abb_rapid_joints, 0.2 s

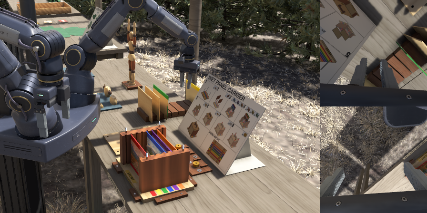R joints -15 -17 -28 115 -28 76 -7, 269 -371 1141, 0 0 -100, 0 100 0, 110. L joints -3 38 -43 86 10 54 43, 473 430 989, -1 0 -100, -98 18 1, 24. Torso joints 591. Base. Camera 800 -1221 1629, -24 88 -41, 96 27 2
T_ROB_R: MoveAbsJ [-14.8,-16.6,-28.2,115.2,-28.2,76.5,-6.7], vmax, fine, tool0;
T_ROB_R: g_MoveTo 110.0;
T_ROB_L: MoveAbsJ [-3.3,38.1,-43.5,85.6,9.9,54.5,43.2], vmax, fine, tool0;
T_ROB_L: g_MoveTo 23.9;
Set_torso [591.0];
Set_base [0.0,0.0,0.0];

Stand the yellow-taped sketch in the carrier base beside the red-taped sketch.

T_ROB_L: MoveAbsJ [4.2,42.9,-45.7,74.3,15.2,60.2,52.6], vmax, fine, tool0;
Set_base [0.0,0.1,0.0];
